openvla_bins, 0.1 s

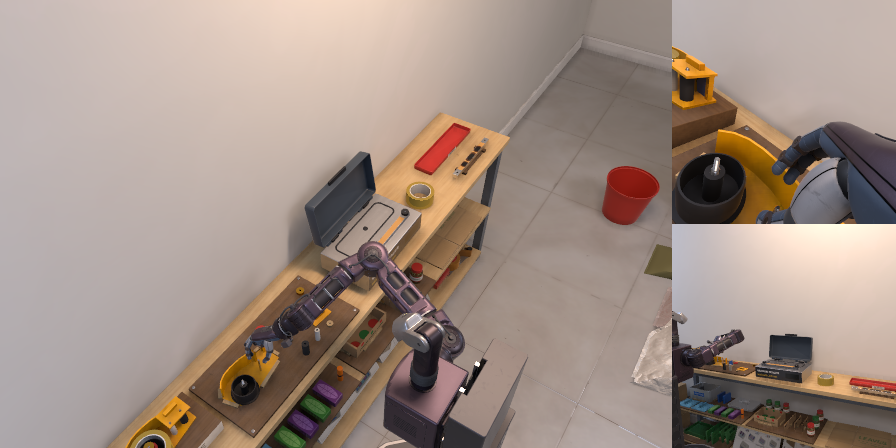R -229 389 1734, -21 88 42, -94 -30 16, 32, tips 12 17 105, 20 61 106, 5 62 105, -9 34 55, -18 33 50. Base. Camera 2390, -3 -70 -72

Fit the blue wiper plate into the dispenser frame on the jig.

133 123 133 135 114 112 77 128 126 128 128 126 128 128 125 128 128 128 128 128 128 128 128 128 128
